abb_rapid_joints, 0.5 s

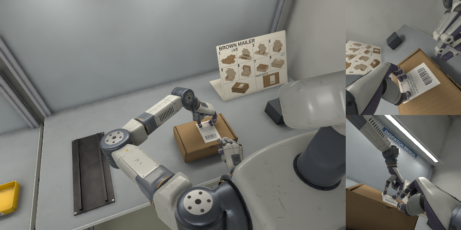R joints -4 15 -68 120 -91 -76 85, 383 -12 109, 86 -3 -51, 50 -17 85, 4, tips 15 33 125, 16 61 125, 6 43 74, -10 41 66, -21 39 60. L joints 73 27 -84 90 96 -56 -36, 517 -13 92, 0 0 -100, 2 100 0, 35, tips 15 -22 125, 24 -73 125, 6 -72 125, -10 -41 66, -21 -39 60. Torso joints 671. Base. Camera -62 303 868, 65 -18 -74, -33 -94 -5
T_ROB_R: MoveAbsJ [-4.2,15.5,-68.3,120.0,-91.0,-76.1,84.5], vmax, fine, tool0;
T_ROB_R: g_MoveTo 4.2;
T_ROB_R: Set_thumb [15.0,33.1,124.7];
T_ROB_R: Set_index [15.9,61.0,125.2];
T_ROB_R: Set_middle [6.3,43.4,74.2];
T_ROB_R: Set_ring [-10.0,40.6,66.3];
T_ROB_R: Set_little [-21.4,38.6,59.9];
T_ROB_L: MoveAbsJ [73.3,27.4,-84.4,89.9,95.5,-56.2,-35.5], vmax, fine, tool0;
T_ROB_L: g_MoveTo 35.5;
T_ROB_L: Set_thumb [14.6,-21.9,124.6];
T_ROB_L: Set_index [24.1,-72.5,125.3];
T_ROB_L: Set_middle [6.3,-72.3,125.2];
T_ROB_L: Set_ring [-9.5,-40.7,65.8];
T_ROB_L: Set_little [-20.9,-38.8,59.8];
Set_torso [670.6];
Set_base [0.0,0.0,0.0];

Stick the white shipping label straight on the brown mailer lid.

T_ROB_R: MoveAbsJ [-4.2,29.2,-60.9,130.4,-82.3,-73.4,86.4], vmax, fine, tool0;
T_ROB_R: g_MoveTo 4.3;
T_ROB_R: Set_thumb [14.8,32.4,124.3];
T_ROB_R: Set_index [16.6,60.2,125.2];
T_ROB_R: Set_middle [6.2,43.5,74.3];
T_ROB_R: Set_ring [-10.1,40.6,65.8];
T_ROB_R: Set_little [-21.1,38.6,60.0];
T_ROB_L: MoveAbsJ [72.3,25.9,-83.7,85.6,96.6,-56.9,-39.1], vmax, fine, tool0;
T_ROB_L: g_MoveTo 37.2;
T_ROB_L: Set_thumb [14.7,-20.3,124.1];
T_ROB_L: Set_index [24.1,-72.6,125.2];
T_ROB_L: Set_middle [6.5,-72.5,125.3];
T_ROB_L: Set_ring [-9.5,-40.8,65.8];
T_ROB_L: Set_little [-20.7,-38.7,59.8];
